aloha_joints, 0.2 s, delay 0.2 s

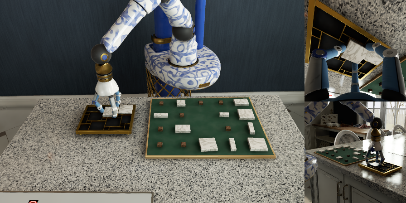R joints 42 41 -28 94 24 50 -148, 299 -440 36, 1 0 -100, 37 93 0, 59, tips 0 -35 146, 34 18 146, -34 19 146. Torso joints 523. Base. Camera 1227 -547 694, -79 25 -56, 33 94 -5
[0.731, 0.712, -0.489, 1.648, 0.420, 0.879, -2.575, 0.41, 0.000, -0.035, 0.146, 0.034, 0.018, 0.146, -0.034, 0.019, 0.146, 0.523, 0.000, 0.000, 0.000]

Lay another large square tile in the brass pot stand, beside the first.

[0.731, 0.713, -0.488, 1.648, 0.420, 0.878, -2.575, 0.43, 0.000, -0.036, 0.146, 0.035, 0.019, 0.146, -0.036, 0.020, 0.146, 0.523, 0.000, 0.000, 0.000]
